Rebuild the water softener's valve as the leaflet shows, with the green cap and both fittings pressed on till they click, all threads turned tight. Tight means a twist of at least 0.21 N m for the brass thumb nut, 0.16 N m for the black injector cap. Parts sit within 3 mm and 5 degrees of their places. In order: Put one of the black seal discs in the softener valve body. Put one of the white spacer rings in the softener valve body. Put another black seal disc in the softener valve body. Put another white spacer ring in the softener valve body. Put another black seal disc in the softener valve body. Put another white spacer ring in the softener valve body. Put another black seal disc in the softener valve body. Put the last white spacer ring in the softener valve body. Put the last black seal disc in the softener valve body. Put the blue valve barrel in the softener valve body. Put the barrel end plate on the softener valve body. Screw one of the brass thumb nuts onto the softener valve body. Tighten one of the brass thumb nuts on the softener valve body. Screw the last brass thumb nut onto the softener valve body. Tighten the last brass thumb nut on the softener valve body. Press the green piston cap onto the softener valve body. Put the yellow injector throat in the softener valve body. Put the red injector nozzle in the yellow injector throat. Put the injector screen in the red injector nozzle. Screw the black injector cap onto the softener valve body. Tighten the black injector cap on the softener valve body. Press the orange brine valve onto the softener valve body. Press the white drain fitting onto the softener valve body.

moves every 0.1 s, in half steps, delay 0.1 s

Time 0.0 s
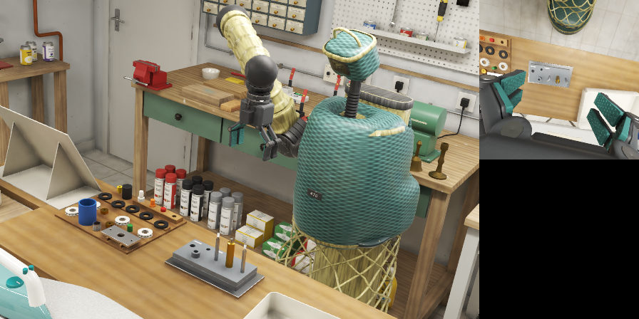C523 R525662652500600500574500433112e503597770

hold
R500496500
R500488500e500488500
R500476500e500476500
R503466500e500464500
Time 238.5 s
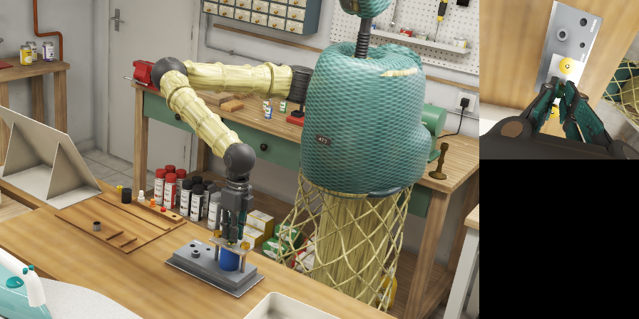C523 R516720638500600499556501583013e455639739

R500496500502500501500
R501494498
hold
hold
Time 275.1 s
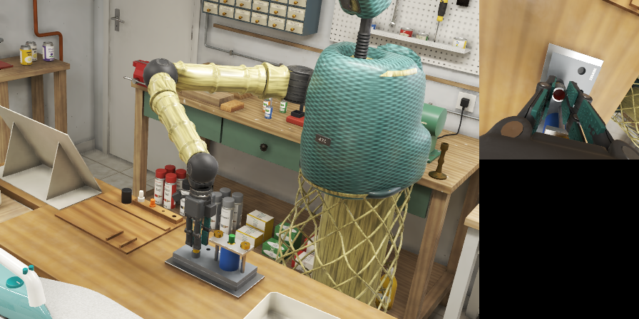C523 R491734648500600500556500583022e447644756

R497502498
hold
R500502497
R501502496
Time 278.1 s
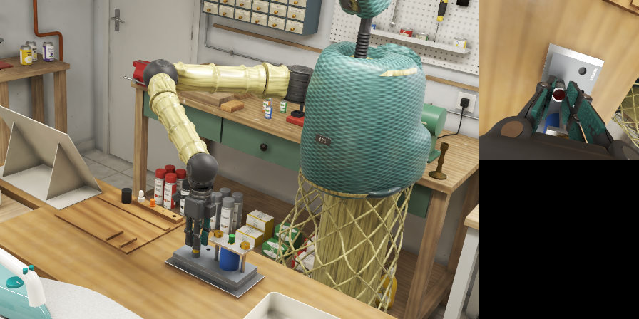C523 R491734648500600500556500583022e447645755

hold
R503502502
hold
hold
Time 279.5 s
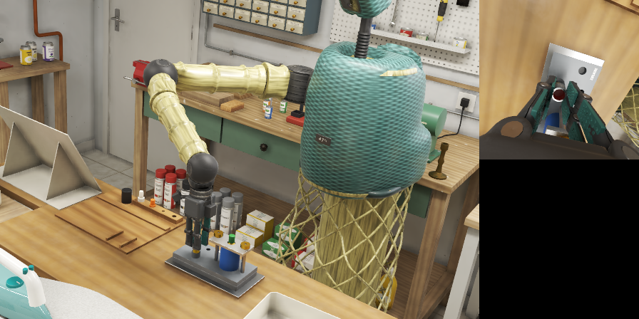C523 R491734648500600499556501583022e447645755

hold
hold
R501502498
R502502497
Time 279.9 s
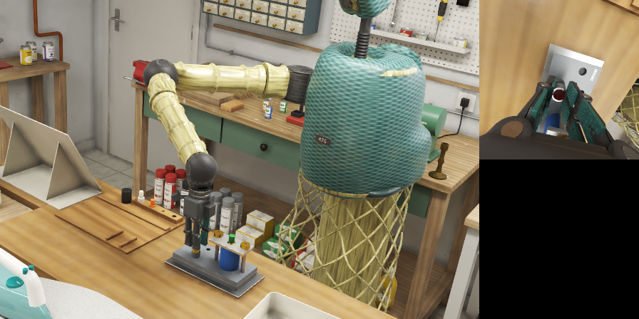C523 R491734648500600500556500583022e447645756

R502502497
R504502498
hold
R504502501
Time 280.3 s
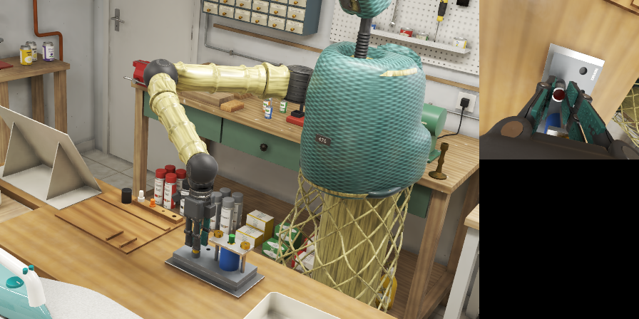C523 R491734647500600500556500583022e447645755

hold
R503502502
R503502502
R503502502
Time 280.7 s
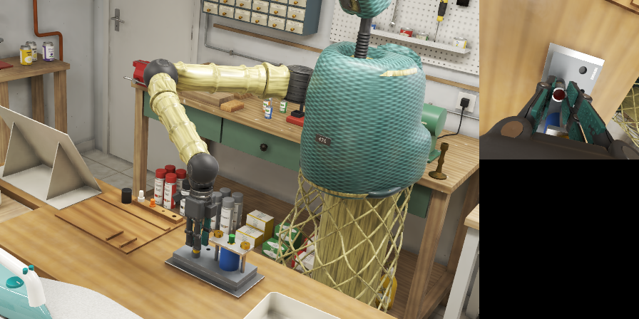C523 R491734647500600500556501583022e447645755

R502502504
hold
R502502504
R499502504
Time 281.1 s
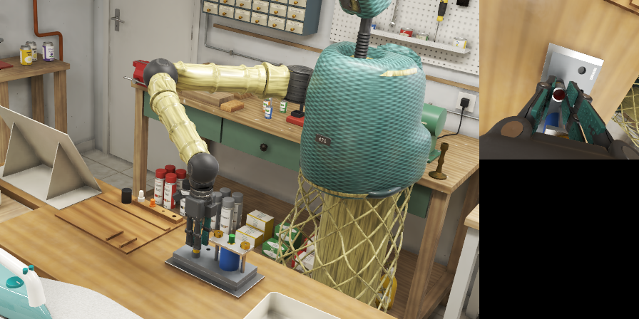C523 R491734648500600499556501583022e447644755

hold
R499502502
R499502502
R497502500
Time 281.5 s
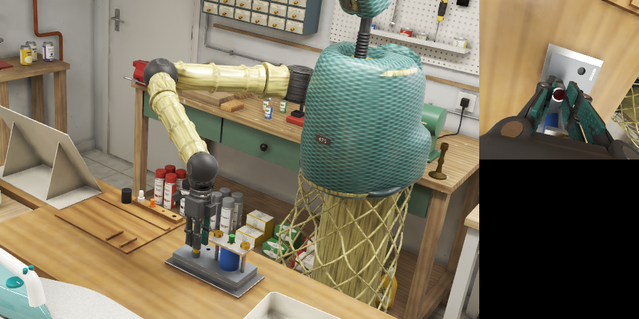C523 R491734648500600499556501583022e447644756

hold
R497502498
hold
R500504497
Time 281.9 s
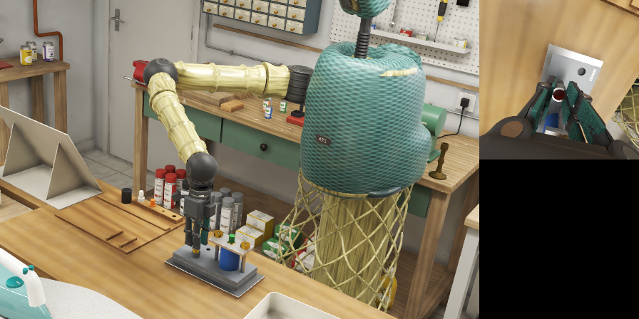C523 R491734648500600500556500583022e447644756

R501506498
R503508500
R503508500
hold
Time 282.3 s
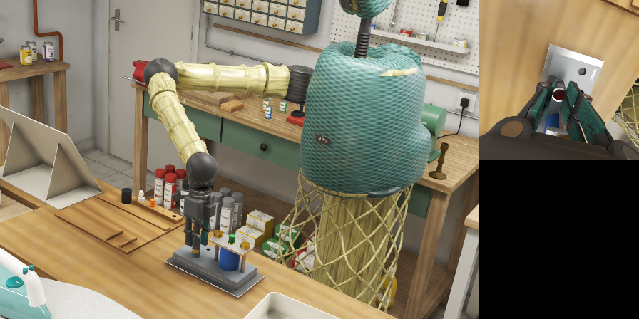C523 R491734648500600499556501583022e447644755

hold
hold
R501506498
R501502496e502506494
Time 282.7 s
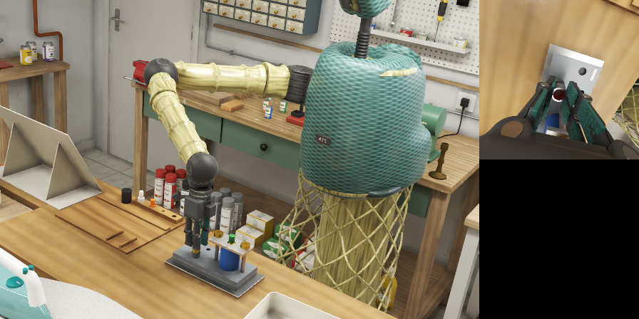C523 R491734648500600499556501583022e447644755

Re501510496
R500502500
R500502503
hold
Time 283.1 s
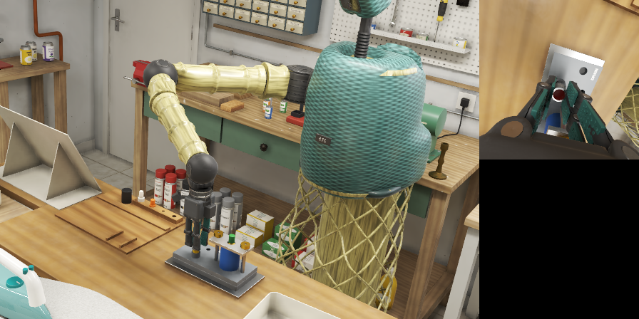C523 R491734647500600500556500583022e447645755

R502502501
R503502502
hold
hold
